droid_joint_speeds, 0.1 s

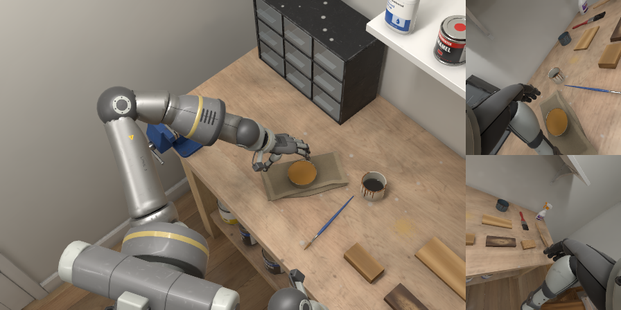R joints 132 22 -76 109 -99 103 -95, 535 19 338, 0 0 -100, 100 0 0, 81, tips 13 -10 103, 18 89 104, 3 90 105, -11 90 102, -24 88 86. L joints 51 138 -56 129 90 -25 39, 395 504 174, 0 0 -100, -93 -37 0, 81, tips 13 20 98, 18 -98 99, 3 -99 100, -10 -99 97, -23 -94 81. Torso joints 201. Camera 475 -273 1444, -15 53 -84, 99 11 -11

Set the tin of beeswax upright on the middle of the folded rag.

done
